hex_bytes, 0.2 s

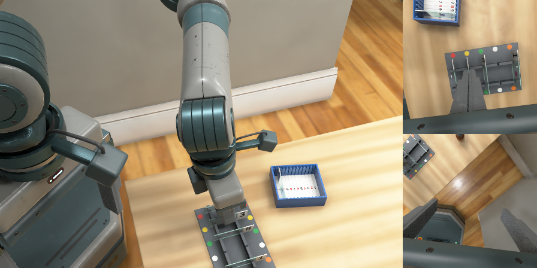R -151 465 251, 0 100 0, -54 0 -84, 128. L 47 697 437, 16 99 5, 29 1 -96, 0. Camera 732, 0 74 68, 100 0 0

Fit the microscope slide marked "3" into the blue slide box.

80080080080080080000080A7F47B8800800800FFF
